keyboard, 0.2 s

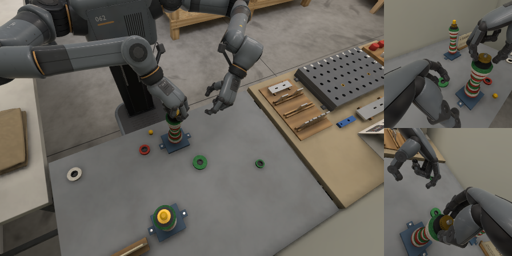R -28 529 365, -1 100 -1, 83 0 -56, 35, tips 16 21 124, 26 72 125, 6 73 125, -13 40 60. L 93 562 427, -57 82 4, -5 -9 99, 39, tips 17 -8 116, 27 -84 117, 6 -43 75, -13 -40 66. Camera 1555, 5 87 49, 100 -6 0

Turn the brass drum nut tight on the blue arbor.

R> a2 q21 index 0 1 0 ring 0 0 2 L> x1
